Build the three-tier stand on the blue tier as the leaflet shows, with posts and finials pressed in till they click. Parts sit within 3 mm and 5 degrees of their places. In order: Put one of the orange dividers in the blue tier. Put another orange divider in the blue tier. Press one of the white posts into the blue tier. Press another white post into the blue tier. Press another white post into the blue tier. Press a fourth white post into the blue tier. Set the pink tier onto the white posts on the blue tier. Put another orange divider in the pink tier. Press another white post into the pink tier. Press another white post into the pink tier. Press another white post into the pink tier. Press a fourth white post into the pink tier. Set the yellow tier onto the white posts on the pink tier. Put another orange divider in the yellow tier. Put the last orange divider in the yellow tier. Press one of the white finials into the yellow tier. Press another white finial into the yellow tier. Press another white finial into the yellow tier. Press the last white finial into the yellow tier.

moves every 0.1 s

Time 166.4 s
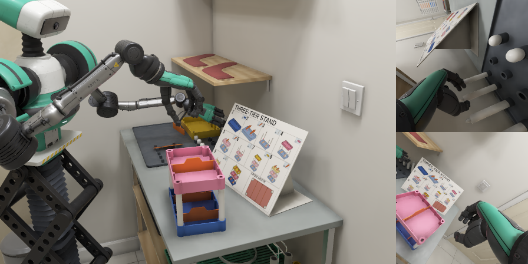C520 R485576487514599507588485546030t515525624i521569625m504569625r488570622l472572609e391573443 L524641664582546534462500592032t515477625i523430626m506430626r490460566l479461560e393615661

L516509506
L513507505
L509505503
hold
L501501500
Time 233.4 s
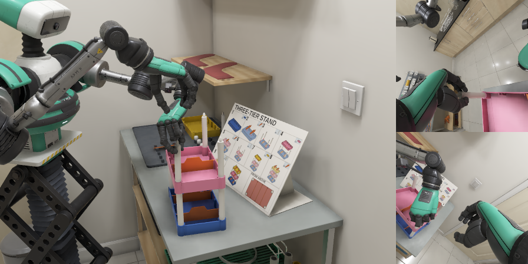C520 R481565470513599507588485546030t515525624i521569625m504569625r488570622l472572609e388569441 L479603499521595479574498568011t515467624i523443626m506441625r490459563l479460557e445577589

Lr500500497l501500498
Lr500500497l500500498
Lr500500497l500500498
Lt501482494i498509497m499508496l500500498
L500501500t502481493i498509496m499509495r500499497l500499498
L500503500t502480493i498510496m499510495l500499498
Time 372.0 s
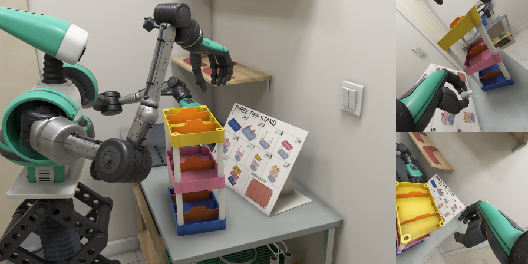C520 R503555489511599511567484573030t515525624i521569625m504569625r488570622l472572609e454585439 L489625592515595474454530583016t515470624i524439625m506439625r490458558l478459552e398612653

R501478500e496478501 L500479500e499482495
R501480500e495478501 L500480500e498481496
R500478500e495476501 L500478500500500499500e499480496
R499478500e496476501 L500478500e499481496
R500479500e496477501 L500479500e500481496
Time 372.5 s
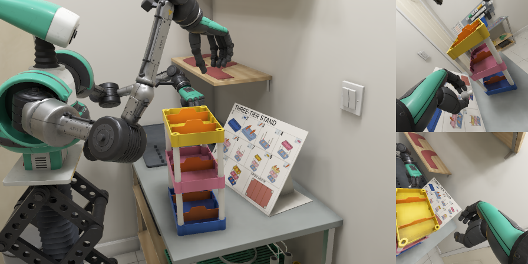C520 R503544489511599511566484573030t515525624i521569625m504569625r488570622l472572609e452573439 L489614593515595474454530583016t515470624i524439625m506439625r490458558l478459552e398602651

R500479500e497477501 L500479500e500481496
R501480500e497478501 L500480500e500481496
R501479500e497478501 L500479500e500481496
R500480500500500501500e497478501 L500480500e500481496
R500480500e497478501 L499480500e500480496
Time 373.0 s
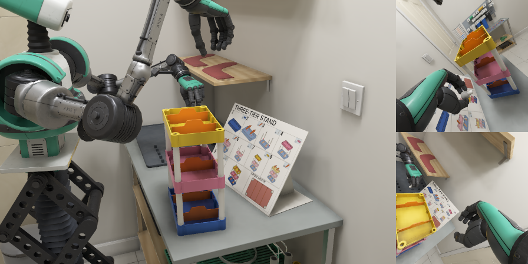C520 R503534489511599511566484573030t515525624i521569625m504569625r488570622l472572609e450562440 L489604593515595474454530583016t515470624i524439625m506439625r490458558l478459552e398592649

R500479501e497478501 L499479500500500501500e500480496
R501478501e498477501 L500478500e501479496
R501478500e498478501 L500478500e501479496
R501478500e498478501 L500478500e500480496
R500478500e498478500 L500478500e500480496
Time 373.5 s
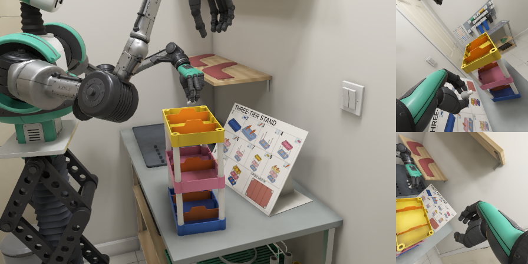C520 R504522489510599511567485573030t515525624i521569625m504569625r488570622l472572609e449550440 L489592593515595474454530583016t515470624i524439625m506439625r490458558l478459552e398582647

R500481500e498480500 L500481500t500494499i499505499m500502500e500481496
R500486500e497484499 L500486500e499482496
R500491500e498489499 L500491500e499489497
Le500497498
hold
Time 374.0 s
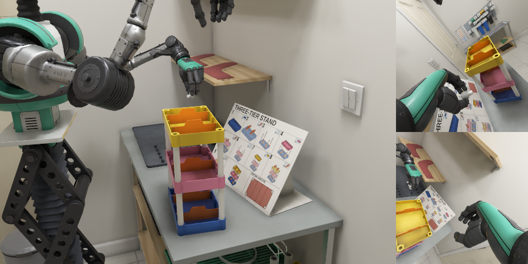C520 R504517489510599511566485573030t515525624i521569625m504569625r488570622l472572609e448543440 L489587593515596474454530583016t514470624i524440625m507439626r490458558l478459552e397575646

hold
R500497500
hold
L500498499
L500496494501500498500
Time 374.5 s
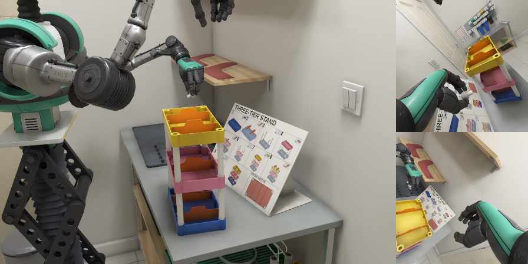C520 R504517489510599511566485573030t515525624i521569625m504569625r488570622l472572609e448543440 L489587592515596474454530583016t514470624i524440625m507439626r490458558l478459552e397575646

L501494487503500495500
L503489476506501491500
L505484466507501487500
L506482460508501485500
L506482458509501484500
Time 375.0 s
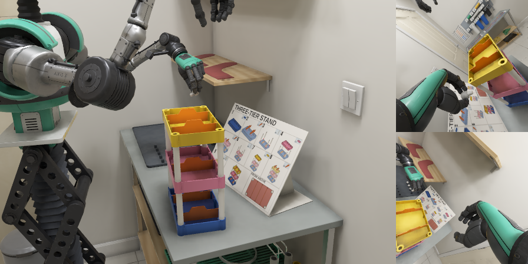C520 R504517489510599511566485573030t515525624i521569625m504569625r488570622l472572609e448543440 L492580578533593485460528587016t514470624i524440625m507439626r490458558l478459552e401576643

L505481457509501483500
L505481457509501483500
L506481457509501483500t502493498i500504499
L506483457509501484500
L506485457509501484500
